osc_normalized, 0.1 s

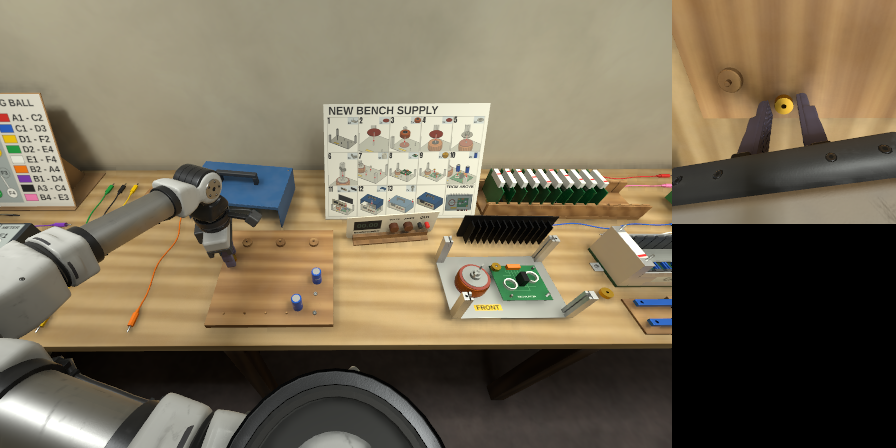R 661 252 35, 0 0 -100, -97 -23 0, 29. Base. Head 0 48. Camera 249 0 609, 67 0 -74, 0 -100 0

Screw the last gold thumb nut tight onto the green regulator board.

[0.001, -0.001, -0.009, 0.000, 0.000, 0.000, 0.48, 0.000, 0.000, 0.000, 0.000, 0.000]
